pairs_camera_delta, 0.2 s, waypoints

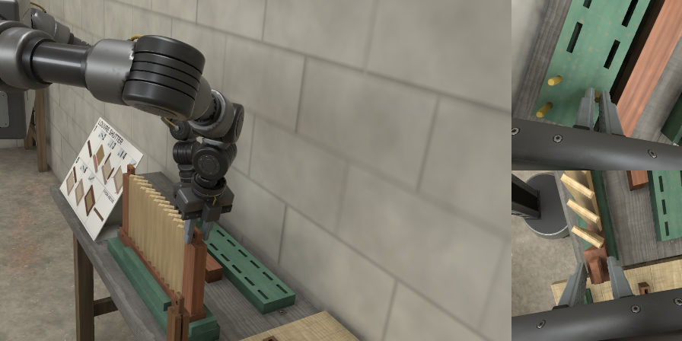R -128 140 1092, -24 81 54, 84 -11 54, 30. L -192 149 1595, 8 98 18, -73 18 -66, 8. Base. Camera 790, 10 -93 -35

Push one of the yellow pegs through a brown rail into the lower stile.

R: position x=+1 y=-11 z=-4 | L: position x=+1 y=-10 z=-4 grip=-8 | base forward=+0 left=+0 turn_left=+0.0
